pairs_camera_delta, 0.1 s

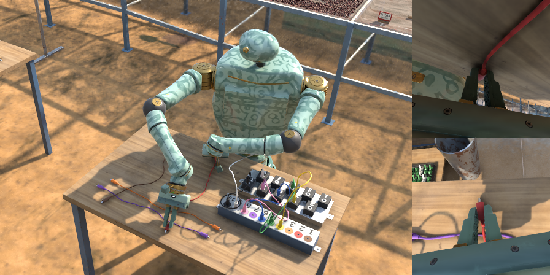R -141 322 1748, -22 97 -3, -95 -21 21, 12. L 41 79 2083, 1 23 97, -100 -6 2, 12. Base. Camera 1341, 4 -79 -61

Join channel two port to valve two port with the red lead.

R: position x=+1 y=-24 z=-15 grip=-12 | L: position x=+1 y=-21 z=-21 grip=-11 | base forward=+0 left=+0 turn_left=+0.0
